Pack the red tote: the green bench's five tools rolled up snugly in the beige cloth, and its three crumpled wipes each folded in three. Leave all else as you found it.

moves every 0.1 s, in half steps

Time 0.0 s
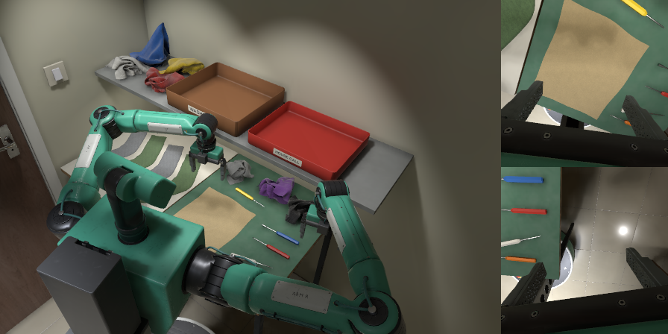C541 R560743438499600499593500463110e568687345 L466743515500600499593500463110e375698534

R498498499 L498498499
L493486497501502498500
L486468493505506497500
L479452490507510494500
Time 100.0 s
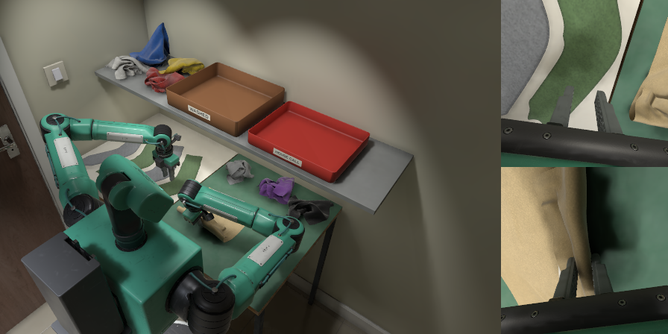C541 R459794498513598517441521422019e536747449 L420778547500600500580500440030e330705530

R502498500486500511500
R502498500484500512496
R502496500483500514500
R502494500481500517500
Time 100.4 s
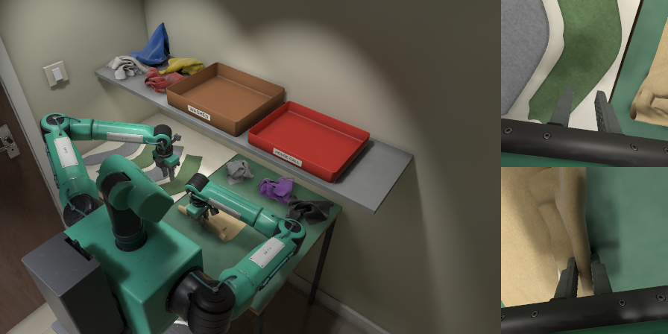C541 R460793499503600504440506420018e537749448 L420778547500600500580500440030e330705530

R502494500479500517496
R502494500479500515500
R502494501479500515496e499496502
R503492503477500518500e503482503
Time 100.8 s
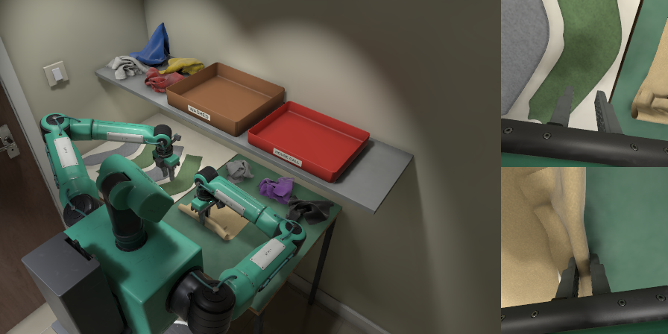C541 R460793500491599488440485421016e537750447 L420778547500600500580500440030e330705530

R504492501478500520500e500492502
R504492501478500520500
R505494503475500518500
R503494503475500518500e490498509
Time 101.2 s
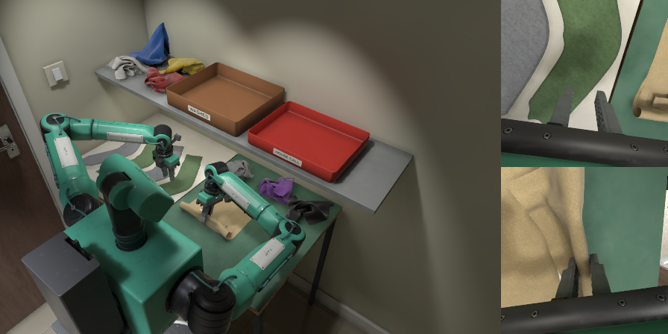C541 R461792501477593470444462426016e536751448 L420778547500600500580500440030e330705530

R503494503476500520500e494486510
R505494503476500520500
R505496503475500518500e486498510
R504496501477500518500e487490513
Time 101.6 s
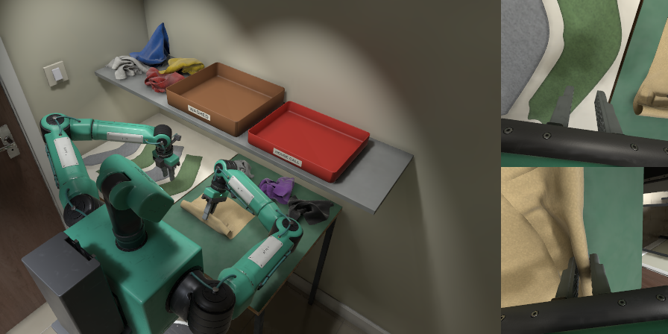C541 R462791502465581453451441436016e534749450 L420778547500600500580500440030e330705530

R505494503477500518500e487484513
R505494503477500518500e483488514
R505496503479500517500
R505498503479500517500e477504514
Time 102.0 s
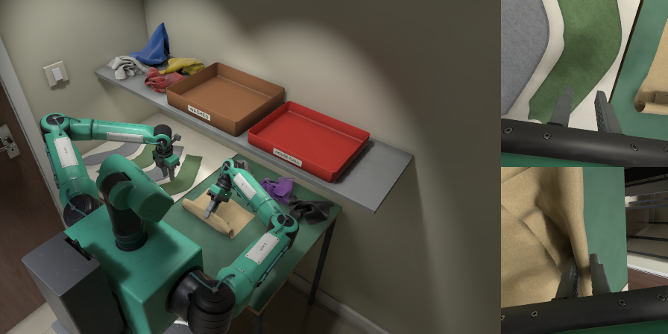C541 R463790503455566441460425447016e531747452 L420778547500600500580500440030e330705530

R504498501479500515500e475496516
R502496501483500514500e475494518
R502496501485500514500e475494518
R504498501484500512500
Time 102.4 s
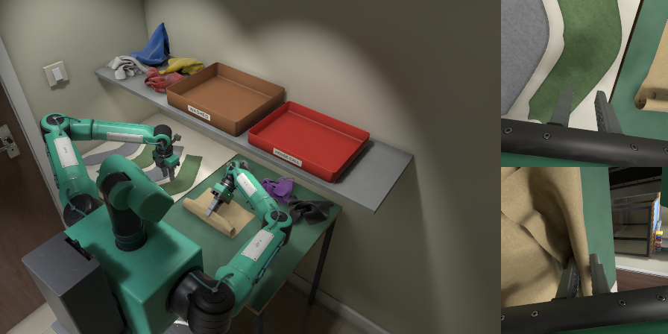C541 R464790504448552432468415458016e527746455 L420778547500600500580500440030e330705530

R504498501486500511500
R502498500488500509500
R501498498493500506500
hold
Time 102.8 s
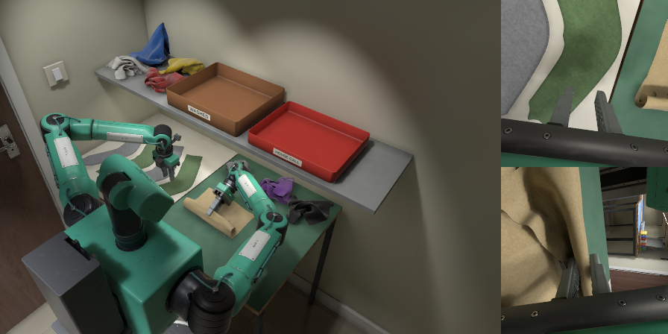C541 R464790505445544429474410465016e523749456 L420778547500600500580500440030e330705530

R501500498500500500500
hold
hold
R499498496
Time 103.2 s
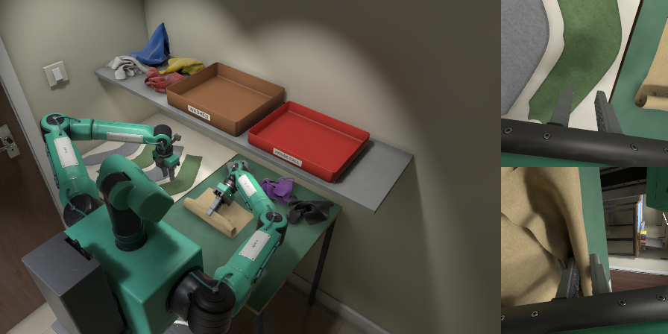C541 R464790505445544429474410465016e523749456 L420778547500600500580500440030e330705530

R499498496502500500500
R500496498507500494500
R501496498510500491500
R501496498514500489500
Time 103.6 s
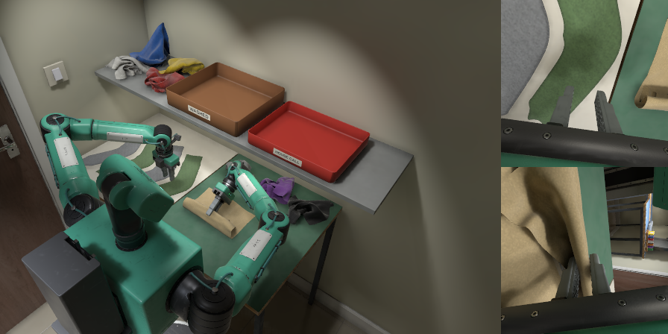C541 R464790505448550431470413460016e525747456 L420778547500600500580500440030e330705530

R501498498516500488500
R500496500518500488500
R500498500519500485500
R501498498521500485500
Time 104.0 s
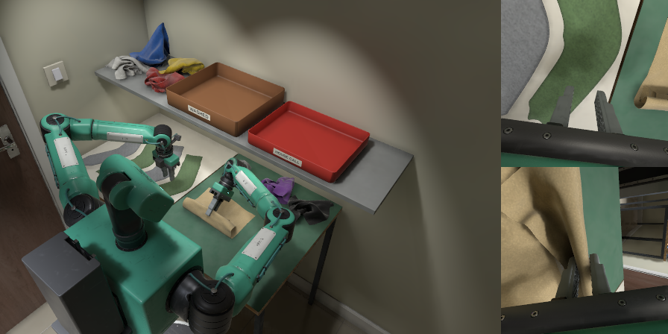C541 R464790505454564439461424449016e529743455 L420778547500600500580500440030e330705530

R502498500521500485500
R502500500521500485500
R502500500523502482500
R502500500523502482500
